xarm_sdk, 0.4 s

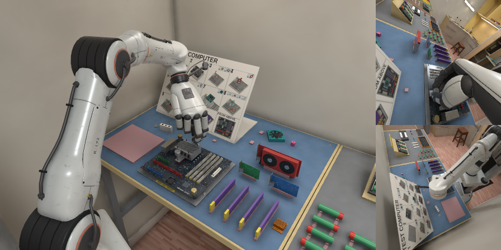R 569 216 76, 1 -1 -100, -29 -96 0, 9, tips 21 50 176, 33 80 178, 9 81 178, -14 58 83, -30 58 75. Base. Camera 65 -424 667, 49 67 -56, 79 -61 -4
arm.set_servo_cartesian([569.0, 216.1, 75.9, 179.8, -0.5, -16.8])
arm.set_gripper_position(58)
arm.move_thumb(21.3, 49.8, 175.8)
arm.move_index(33.3, 80.2, 177.5)
arm.move_middle(9.1, 80.6, 177.9)
arm.move_ring(-13.7, 57.9, 82.6)
arm.move_little(-30.2, 58.0, 74.6)
base.move(0.0, 0.0, 0.0)

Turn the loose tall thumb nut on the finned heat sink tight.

arm.set_servo_cartesian([569.8, 214.4, 73.9, 179.9, 0.0, -62.9])
arm.set_gripper_position(0)
arm.move_thumb(23.4, 65.7, 171.0)
arm.move_index(31.9, 73.9, 175.3)
arm.move_middle(8.6, 72.3, 174.4)
arm.move_ring(-14.7, 59.4, 80.4)
arm.move_little(-30.2, 58.8, 72.6)
base.move(0.1, 0.0, 0.0)
